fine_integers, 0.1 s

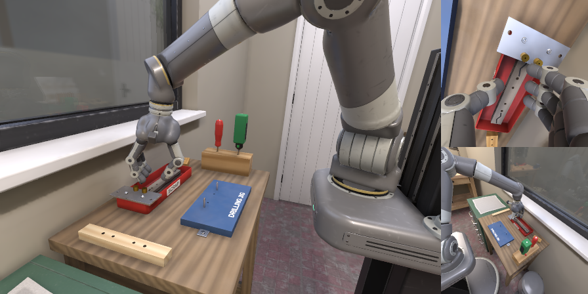R 598 105 930, 14 -1 -99, 93 35 13, 34, tips 0 -30 175, 30 28 178, 0 28 178, -30 28 178. Camera 242 616 1200, 29 -91 -29, -95 -32 5
59758,10509,93017,17176,24875,1115,3387,0,-2959,17527,3034,2757,17786,0,2758,17762,-3034,2771,17767

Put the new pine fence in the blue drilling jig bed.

58746,14171,93018,14209,26318,1423,3413,0,-2926,17519,3034,2799,17782,0,2733,17753,-3034,2746,17758
